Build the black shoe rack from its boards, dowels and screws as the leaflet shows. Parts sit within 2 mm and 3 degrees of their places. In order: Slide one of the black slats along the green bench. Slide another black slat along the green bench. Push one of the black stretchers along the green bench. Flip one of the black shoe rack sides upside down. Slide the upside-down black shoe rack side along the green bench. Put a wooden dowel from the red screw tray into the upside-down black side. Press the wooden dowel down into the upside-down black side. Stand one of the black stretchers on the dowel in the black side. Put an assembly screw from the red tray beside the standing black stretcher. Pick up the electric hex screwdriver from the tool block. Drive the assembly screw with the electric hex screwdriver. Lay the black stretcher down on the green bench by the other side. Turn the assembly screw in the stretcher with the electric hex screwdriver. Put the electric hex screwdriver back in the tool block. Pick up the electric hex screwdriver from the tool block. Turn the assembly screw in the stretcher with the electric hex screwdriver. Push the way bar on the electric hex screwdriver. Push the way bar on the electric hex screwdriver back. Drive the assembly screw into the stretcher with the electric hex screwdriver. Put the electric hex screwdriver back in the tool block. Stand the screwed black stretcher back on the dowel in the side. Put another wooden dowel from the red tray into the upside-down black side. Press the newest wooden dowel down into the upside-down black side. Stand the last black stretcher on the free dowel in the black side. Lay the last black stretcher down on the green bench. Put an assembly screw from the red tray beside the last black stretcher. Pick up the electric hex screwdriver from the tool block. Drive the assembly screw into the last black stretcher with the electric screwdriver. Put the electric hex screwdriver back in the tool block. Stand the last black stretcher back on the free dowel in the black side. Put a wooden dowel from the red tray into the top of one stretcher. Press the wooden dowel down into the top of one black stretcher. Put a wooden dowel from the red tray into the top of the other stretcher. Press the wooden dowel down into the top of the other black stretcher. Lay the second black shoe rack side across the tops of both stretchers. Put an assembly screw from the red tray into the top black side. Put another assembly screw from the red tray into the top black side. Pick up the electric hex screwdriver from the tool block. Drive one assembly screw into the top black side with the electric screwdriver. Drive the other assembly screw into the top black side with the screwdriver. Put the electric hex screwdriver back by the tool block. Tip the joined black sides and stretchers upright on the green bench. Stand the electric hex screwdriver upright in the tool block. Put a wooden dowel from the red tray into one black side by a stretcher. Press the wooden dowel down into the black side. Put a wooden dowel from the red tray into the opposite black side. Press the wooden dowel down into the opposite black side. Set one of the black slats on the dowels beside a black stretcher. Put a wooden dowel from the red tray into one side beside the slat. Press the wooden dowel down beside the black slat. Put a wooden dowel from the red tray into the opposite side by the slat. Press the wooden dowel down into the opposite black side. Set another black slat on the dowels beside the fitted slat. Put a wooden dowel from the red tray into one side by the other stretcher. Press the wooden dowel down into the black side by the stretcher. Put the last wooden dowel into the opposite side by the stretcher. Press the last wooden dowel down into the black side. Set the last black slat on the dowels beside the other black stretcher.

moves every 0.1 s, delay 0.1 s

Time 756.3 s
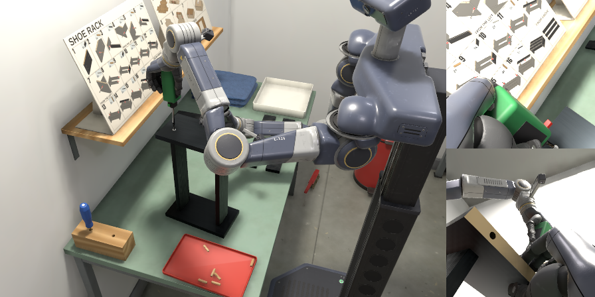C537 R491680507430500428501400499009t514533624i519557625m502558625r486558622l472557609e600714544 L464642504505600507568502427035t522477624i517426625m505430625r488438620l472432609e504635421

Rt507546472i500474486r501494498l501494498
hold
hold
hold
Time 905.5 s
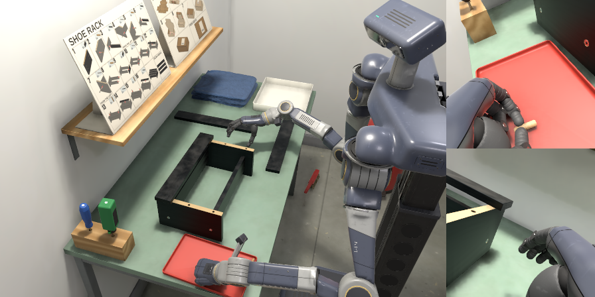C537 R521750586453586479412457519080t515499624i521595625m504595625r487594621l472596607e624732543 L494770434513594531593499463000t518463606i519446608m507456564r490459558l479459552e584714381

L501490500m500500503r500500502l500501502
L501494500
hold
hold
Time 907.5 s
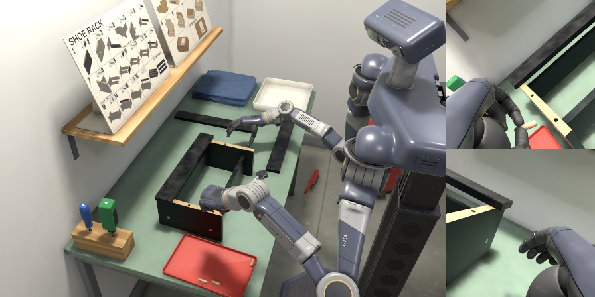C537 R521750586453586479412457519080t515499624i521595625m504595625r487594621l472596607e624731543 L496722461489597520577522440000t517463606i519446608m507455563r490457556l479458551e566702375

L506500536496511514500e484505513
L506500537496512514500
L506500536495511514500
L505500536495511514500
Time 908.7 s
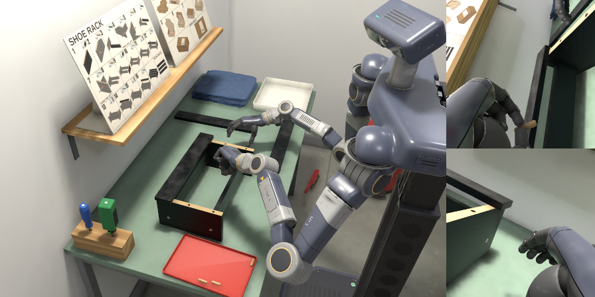C537 R521750586453586479412457519080t515499624i521595625m504595625r487594621l472596607e624732543 L500722509439578518517534408000t517463606i519446608m507455563r490457556l479458551e543707400

R501499499 L505500535495512514500i502509494r500500499
L504500534495511514500t501491495i501510493m500500499
L505501534496511514500
L505501534496511514500
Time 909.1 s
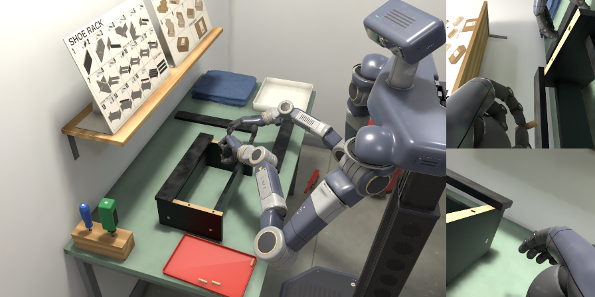C537 R521750586453586479412457519080t515499624i521595625m504595625r487594621l472596607e624732543 L501722525428565524494528404000t518463606i521446608m507455563r490457556l479458551e536706411

L505501534495511514500i502510494
L504502535495512514500e485487527
L504504535496512514500e488487528
L504508537496511513500
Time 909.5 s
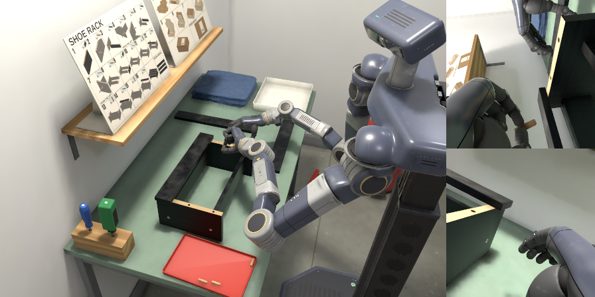C537 R521750586453586479412457519080t515499624i521595625m504595625r487594621l472596607e624732543 L502722541420551533472517405000t518463606i519446608m507455562r490457556l479458551e530702422

L504513538496510512500
L504516534497508510500
L504515527498506508500
L503513520498505505500
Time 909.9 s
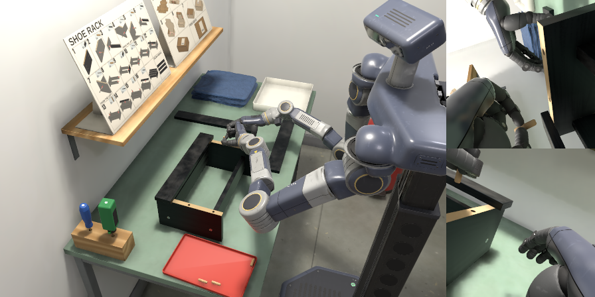C537 R521750586453586479412457519080t515499624i521595625m504595625r487594621l472596607e624731543 L504727558418538542457505410000t518463606i519446608m507455562r490457556l479458551e528700436

L502509513499503503500
L501504506500502502500
Lt500494497i501507496
Lt500496498i501505497
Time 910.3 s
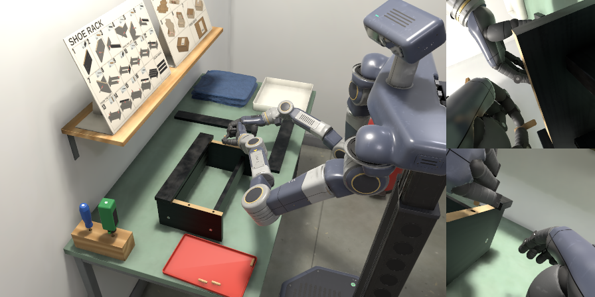C537 R521750586453586479412457519080t515499624i521595625m504595625r487594621l472596607e624731543 L504731565418534545452500412000t518463606i519446608m507455562r490457556l479458551e530701443

Lm500500501
hold
hold
hold
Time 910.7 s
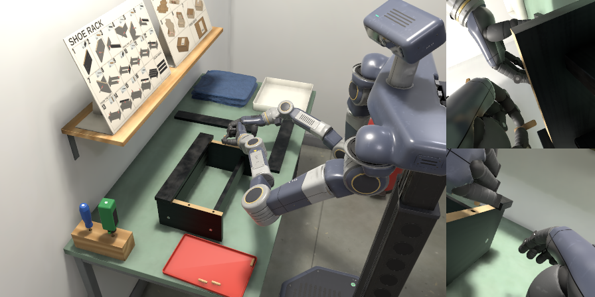C537 R521750586453586479412457519080t515499624i521595625m504595625r487594621l472596607e624731543 L504731565418534546452500412000t517463606i519446608m507455563r490457556l479458551e530701442

L501499498
hold
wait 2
L501501498501500501500
L502504498502500502500
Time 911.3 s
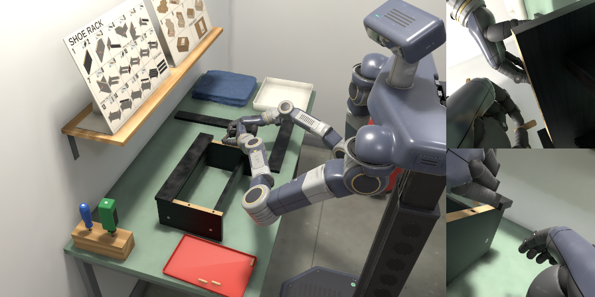C537 R521750586453586479412457519080t515499624i521595625m504595625r487594621l472596607e624731543 L504731565418534546452500412000t517463606i519446608m507455563r490457556l479458551e530701442

L502505498502500502500
L502503498501500502500
hold
hold
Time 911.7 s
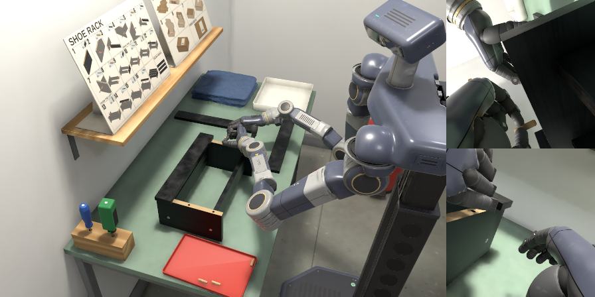C537 R521750586453586479412457519080t515499624i521595625m504595625r487594621l472596607e624731543 L505733565417531546452501413000t517463606i519446608m507455563r490457556l479458551e533705441

hold
L500500499501500501500
L501501499
L501502499501500501500
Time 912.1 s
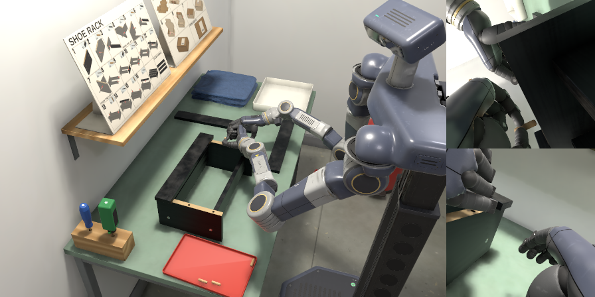C537 R521750586453586479412457519080t515499624i521595625m504595625r487594621l472596607e624731543 L505733565417530546452501413000t517463606i519446608m507455563r490457556l479458551e534706441

L501503499
L501503499
L500503499
hold
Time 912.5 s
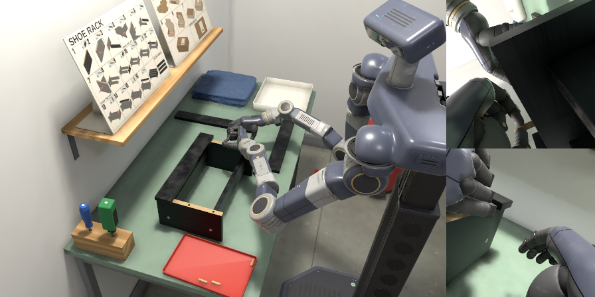C537 R521750586453586479412457519080t515499624i521595625m504595625r487594621l472596607e624731543 L505734565416529547452501413000t517463606i519446608m507455563r490457556l479458551e536708441

Lt501495498i501506496
Lt501494497i501507495
Lt502493497i502508495
Lt501492496i502509494
Lt501496498i501505497
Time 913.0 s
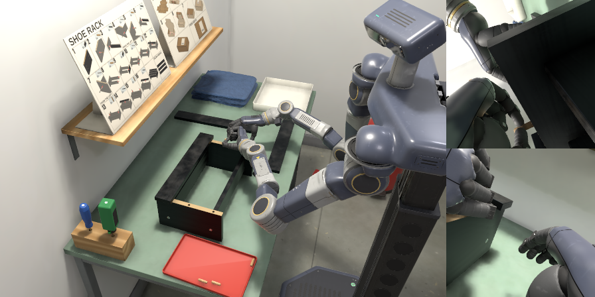C537 R521750586453586479412457519080t515499624i521595625m504595625r487594621l472596607e624731543 L505735565416529547452501413000t517463606i519446608m507455563r490457556l479458551e537709441

Lt499500500i499500500
Lt500502500i500498500
Lt500503500i499497500
L500500499t500504500i499496500
Lt500505501i499493500m500501503r500501502l500501501
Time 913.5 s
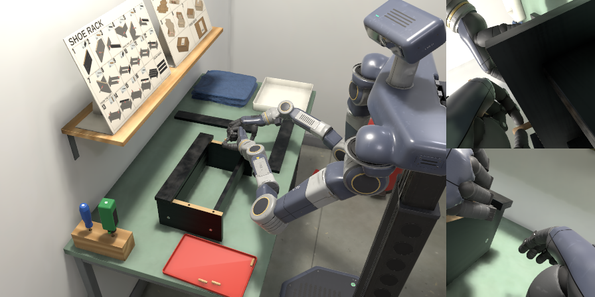C537 R521750586453586479412457519080t515499624i521595625m504595625r487594621l472596607e624731543 L505735565416529547452501412001t517465606i518444608m507455563r490457556l479458551e537709441

Lt500503500m500501506r500503503l500500503
Lt501501500r500502506l500501503
Lm499500506r500501504l501502506
Lm499500505
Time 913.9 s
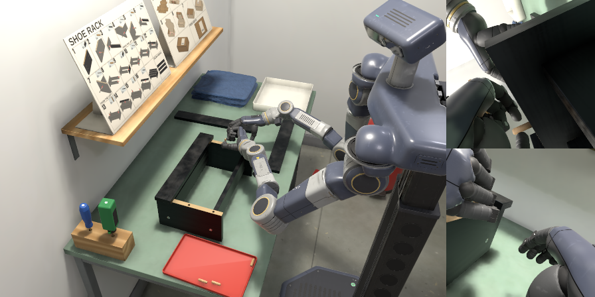C537 R521750586453586479412457519080t515499624i521595625m504595625r487594621l472596607e624731543 L505735565416529547452501413007t517469606i518437608m507456569r490460560l478459554e537709441

Li500500499m500500502r500500502l500500503
Lm500500502r500500502l500500502
Lm500500502r500500502
Lr500500502
L501497499r500500502l500501501
L501494499r500500502
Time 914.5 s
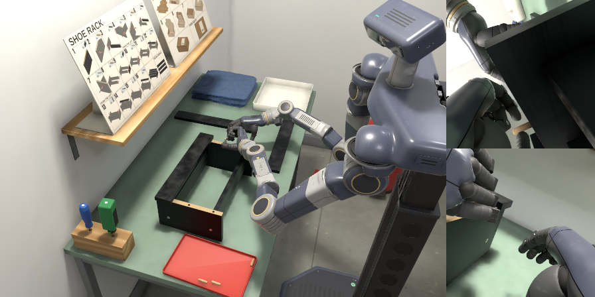C537 R521750586453586479412457519080t515499624i521595625m504595625r487594621l472596607e624731543 L505735565416529547452501413007t518469606i518437608m506457574r490460564l479460559e537709441

L500490498
L500487498
L498489497
L497493494
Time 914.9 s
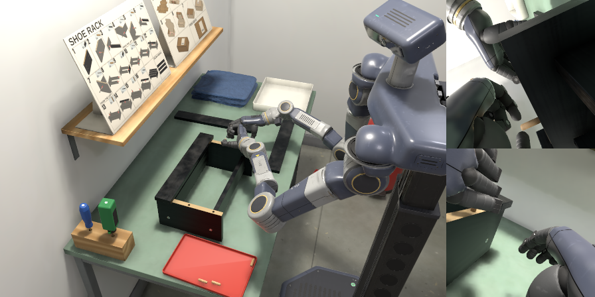C537 R521750586453586479412457519080t515499624i521595625m504595625r487594621l472596607e624731543 L505732565416529547452501412007t518469606i518437608m506457574r490460566l478461560e534706441

L495496491499500499500
L494499490
L494500492
L496500494
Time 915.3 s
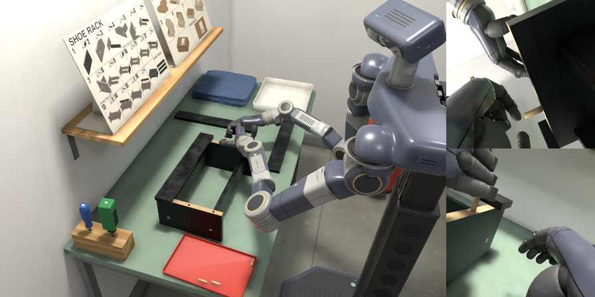C537 R521750586453586479412457519080t515499624i521595625m504595625r487594621l472596607e624731543 L502730562417530546452501413007t518469606i518437608m506457574r490460566l478461560e532704438

L498499496
hold
hold
hold
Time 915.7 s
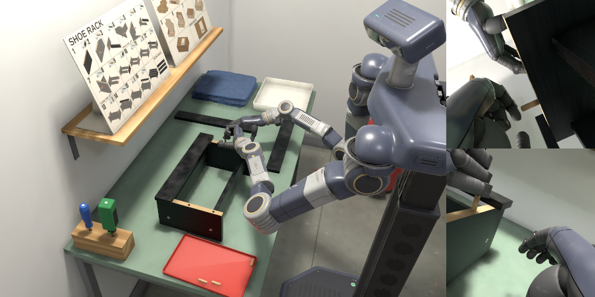C537 R521750586453586479412457519080t515499624i521595625m504595625r487594621l472596607e624731543 L501730560417530546451501413007t518469606i518437608m506457574r490460566l478461560e531703437

L501501499
L501504499
L501506499
L501506499
L501508499499500500500
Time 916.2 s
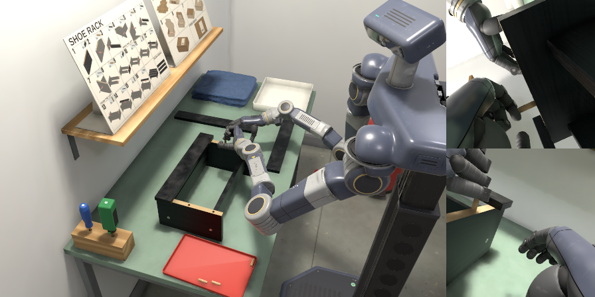C537 R521750586453586479412457519080t515499624i521595625m504595625r487594621l472596607e624731543 L501731560417530546452501412007t518469606i518437607m506457574r490460566l478461560e532705437

L501509499
L501510499
L500511499i500501501
L500511499
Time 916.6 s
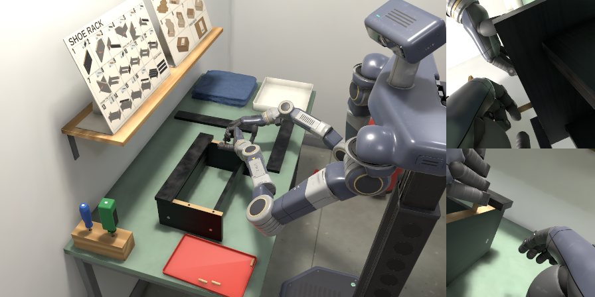C537 R521750586453586479412456519080t515499624i521595625m504595625r487594621l472596607e624731543 L501733560417530546451501413007t518469606i518437607m506457574r490460566l478461560e533706437

L501512499
L500512500
L500513500
hold
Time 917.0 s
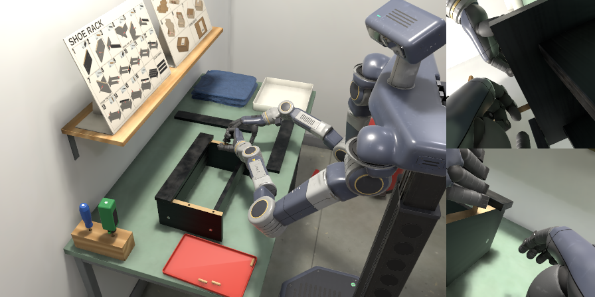C537 R521749586453586479412456519080t515499624i521595625m504595625r487594621l472596607e624731543 L501733560417530547451502413007t518469606i518437608m506457574r490460566l478461560e534707437

L500513499
hold
L500514499
hold
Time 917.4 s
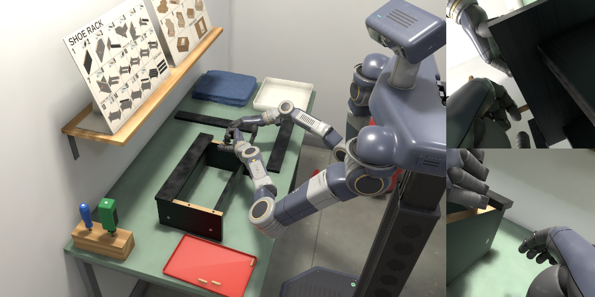C537 R521750586453586479412456519080t515499624i521595625m504595625r487594621l472596607e624731543 L501734560417530547451502413007t518469606i518437608m506457574r490460566l478461560e535707437

hold
R501499503501498499500 L500501500
R502498506502496498500 L500489500
R502496510503494497500 L506474497499500501500
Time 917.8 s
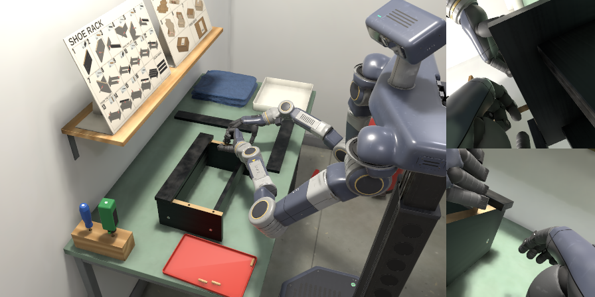C537 R521749586454586479412457517080t515499624i521595625m504595625r487594621l472596607e624731544 L501734560417531547451502413007t518469606i518437608m506457574r490460566l478461560e534707437

R504493511504492496500 L513463492
R506491510505491496500 L516468485500498499500
R506492510505491495500 L513478479501496498500i500500499
R504493511505491495500 L505491471502494495500
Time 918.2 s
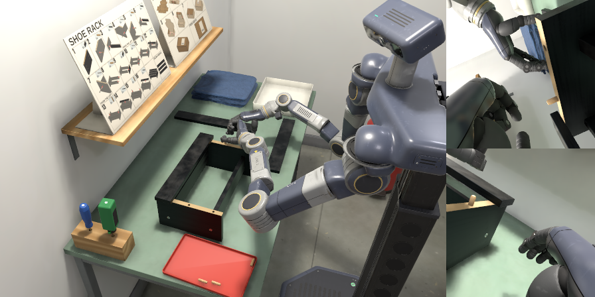C537 R523748591461590479408461505080t515499624i521595625m504595625r487594621l472596607e623729553 L505722557417532545452501412007t518469606i518438608m506457574r490460566l478461560e527699434

R503494512505491495500 L498500464503491492500
R504494512505491495500 L495503460504488489500e514516470
R505493511505491496500 L495502458504486489500e516515471
R505493511505491496500 L496499459504486489500e517514473
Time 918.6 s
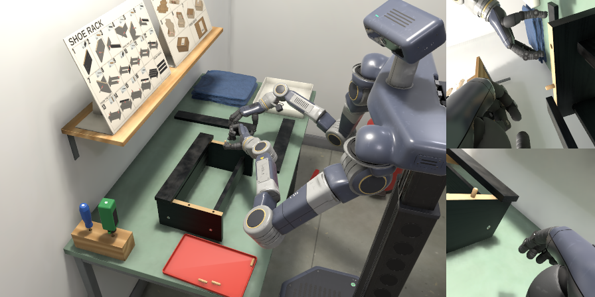C537 R525745597471594481406469489080t515499624i521595625m504595625r487594621l472596607e621725564 L505721542416540536465510407007t518468606i518437608m506456574r490460566l478461560e531703422

R504494511505491495500 L496498461505486488500e517513476
R504494511505491495500 L496498462505486488500
R504493512505491495500 L495498462504487488500
R504493512505491495500 L495498462504487488500
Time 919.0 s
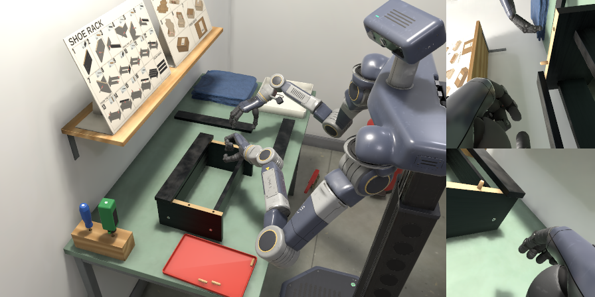C537 R527743602480597485406477474080t515499624i521595625m504595625r487594621l472596607e618719573 L503721524418552522487521403007t518468606i518437608m506456574r490460566l478461560e539709411

R504494511505491496500 L495498462504486489500
R505494511505491496500 L495497462504486489500
R505493511505491495500 L495497462504486488500
R504493511505491495500 L495498461504486488500e514501484
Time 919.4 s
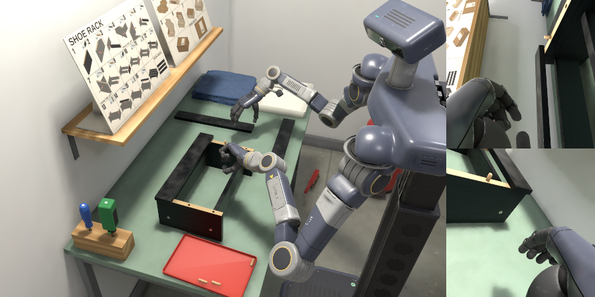C537 R529740608489599490410486460080t515499624i521595625m504595625r487594621l472596607e615713581 L501720508425565510511528405007t518468606i518437608m506456574r490460566l478461560e548713402

R504494510505491495500 L494498461504487488500
R504495509505491496500 L494498461504487489500
R504495508504493497500 L495498462504486489500
R503496506503495497500 L495498462504486488500
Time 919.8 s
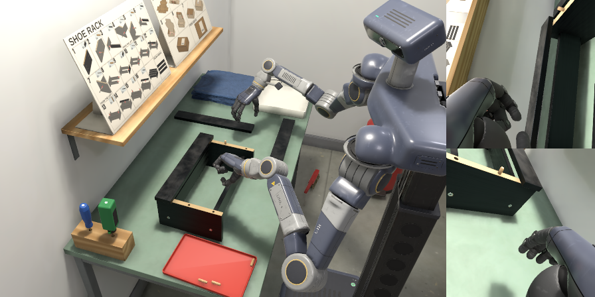C537 R531738613497600497415496447080t515499624i521595625m504595625r487594621l472596607e612706587 L499720490437577501535530411007t518468606i518437608m506456574r490460566l478461560e555713394

R502497504502497498500 L494497461504487488500
L494498461504487488500
L495498461504487488500
R501499499500500500500 L495498461504486489500e507494488
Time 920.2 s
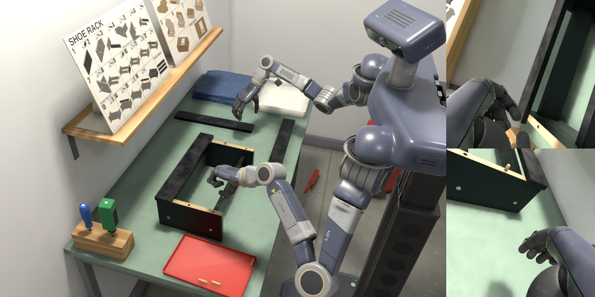C537 R532737616500600500418500442080t515499624i521595625m504595625r487594621l472596607e610703589 L497719474452588495557527423007t518468606i518437608m506456574r490460566l478461560e561713389

L494498461504486489500e506493488
L494498461504487488500
L494499461504487488500
L494502460504487488500
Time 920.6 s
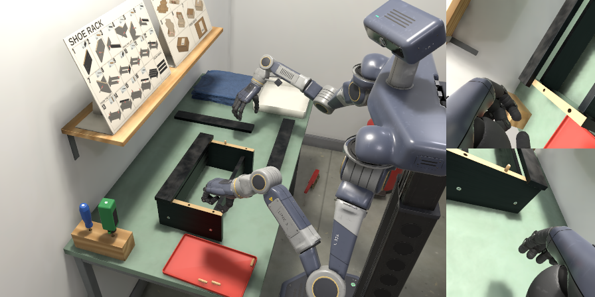C537 R532737616500600499418500442080t515499624i521595625m504595625r487594621l472596607e610703589 L495719457470595493576519438007t518468606i518437608m506456574r490460566l478461560e565711384

L494508460504487489500
L495521463503489491500
L496535468502491492500
L497544474502493494500e526512506
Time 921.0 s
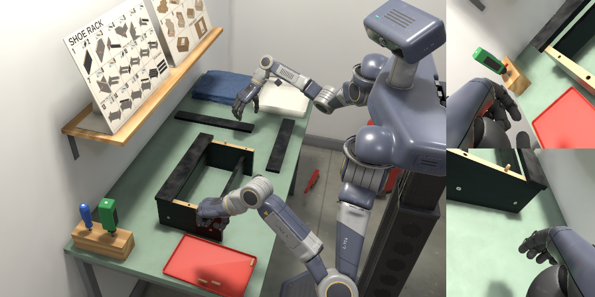C537 R532737616500600499418500442080t515499624i521595625m504595625r487594621l472596607e610703589 L492724440487599495588509454007t518468606i518437608m506456574r490460566l478461560e571712382

L497547479501495496500e526512508
L498548480501496497500e523512510
L498548481501497497500e519510510
L498543483501497498500e514508509
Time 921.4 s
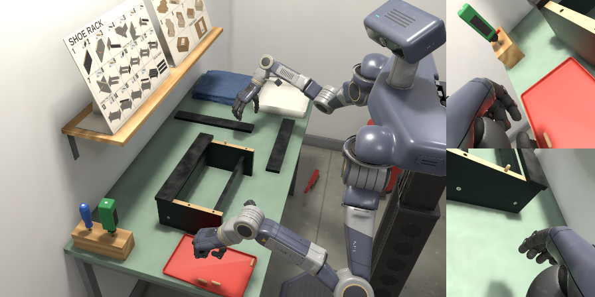C537 R532737616500600499418500442080t515499624i521595625m504595625r487594621l472596607e610703589 L491744430496600497593503462007t518468606i518437608m506456574r490460566l478461560e583717385

L499536485501497498500e509506507
L500527488e505504504
L500517493500499499500e502502503
L500508497e500500502
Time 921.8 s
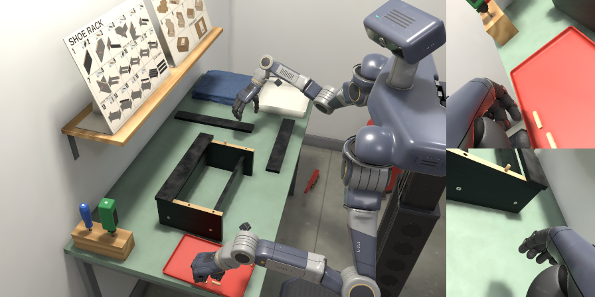C537 R532737616500600500418500442080t515499624i521595625m504595625r487594621l472596607e610703589 L490761423499600498594500466007t518468606i518437608m506456574r490460566l478461560e588720388

L500502499500499500500e499500501
hold
hold
hold
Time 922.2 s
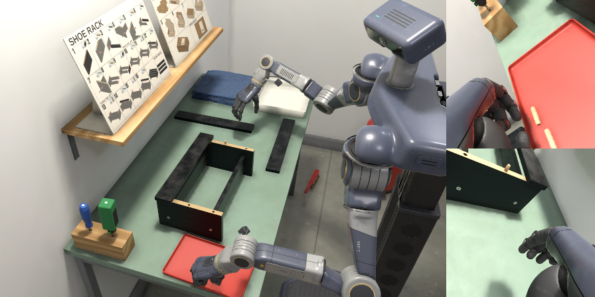C537 R532737616500600499418500442080t515499624i521595625m504595625r487594621l472596607e610703589 L490763423500600498594500467007t518468606i518437608m506456574r490460566l478461560e588720389

hold
L501504500
L501509500501500500500
L501514500502500500500
L501516501
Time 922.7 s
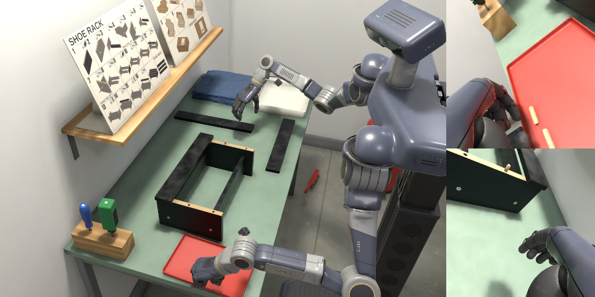C537 R532737616500600499418500442080t515499624i521595625m504595625r487594621l472596607e610703589 L490765423500600498594500467007t518468606i518437608m506456574r490460566l478461560e588721389

L502514501
L501509500
L501506500
L502504502501501500500
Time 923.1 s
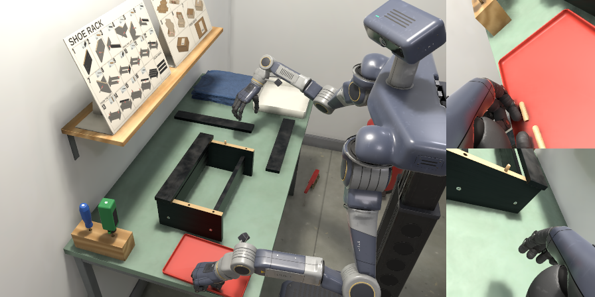C537 R532737616500600500418500442080t515499624i521595625m504595625r487594621l472596607e610703589 L490771423500600500594500467007t518468606i518437608m506456574r490460566l478461560e589722391

L503502505
L504500507500500500500
L505499508
L505499508
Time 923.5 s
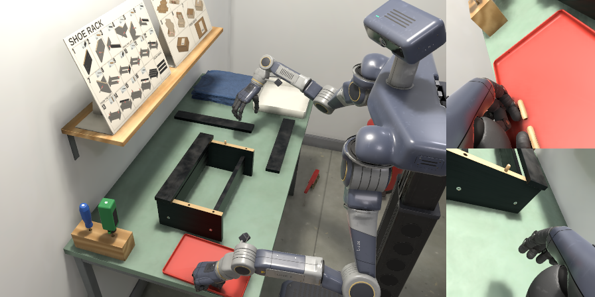C537 R532737615500600500418500442080t515499624i521595625m504595625r487594621l472596607e610703589 L491772425500600500594500466007t518468606i518437608m506456574r490460566l478461560e590722393

L504500509
L504500509
L504500509
L505499508
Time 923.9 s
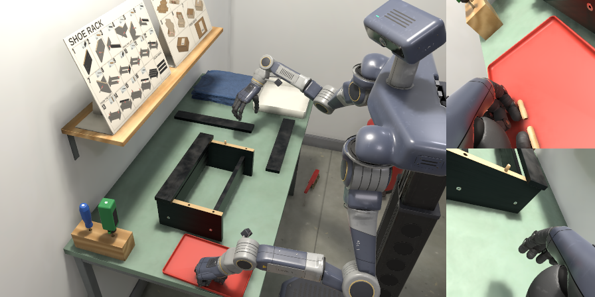C537 R532737616500600499418500442080t515499624i521595625m504595625r487594621l472596607e610703589 L493772429500600500594500466007t518468606i518437608m506456574r490460566l478461560e591724395

L504499507
L503500505
L503500503
L502499501
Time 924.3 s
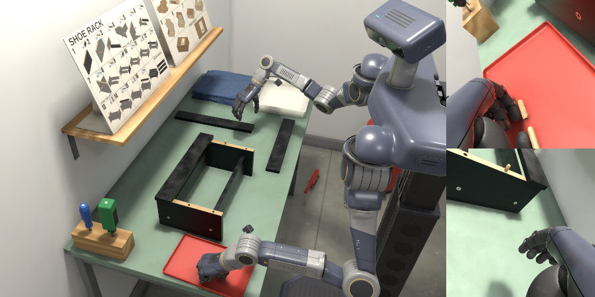C537 R532737616500600499418500442080t515499624i521595625m504595625r487594621l472596607e610703589 L494772433500600500594500466007t518468606i518437608m506456574r490460566l478461560e592725397

L501496499
L500492497
L500486497
L500482498
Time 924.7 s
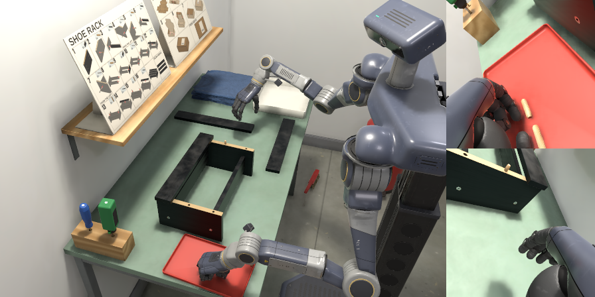C537 R532737616500600499418500442080t515499624i521595625m504595625r487594621l472596607e610703589 L494770433500600500594500466007t518468606i518437608m506456574r490460566l478461560e592725397

L500484499
L501489499
L501495499
hold
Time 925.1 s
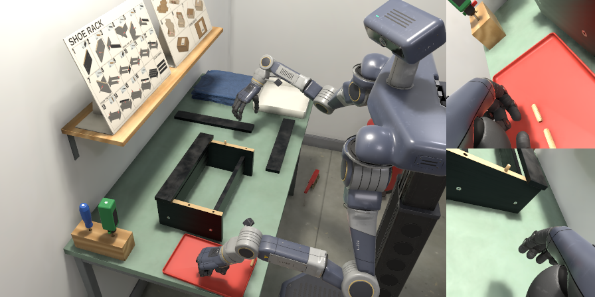C537 R532737616500600499418500442080t515499624i521595625m504595625r487594621l472596607e610703589 L494764432500600500594500466007t518468606i518437608m506456574r490460566l478461560e590724395

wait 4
L501500500
hold
hold
hold
L502500499501496501500
L503500499502492501500e507504507
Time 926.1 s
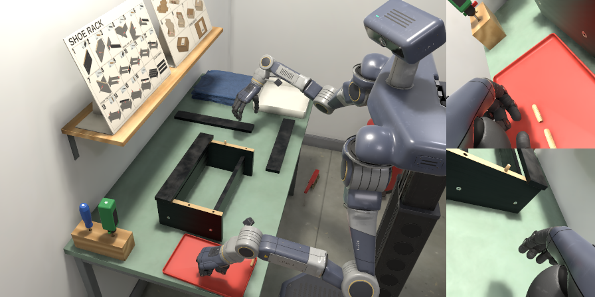C537 R532737616500600499418500442080t515499624i521595625m504595625r487594621l472596607e610703589 L494764432500600500594500466007t518468606i518437608m506456574r490460566l478461560e590724395

L503500500504488501500e508502505
L503500500504486502500e507498496
L504500500504484502500e503490482
L504500499505483502500e500487476
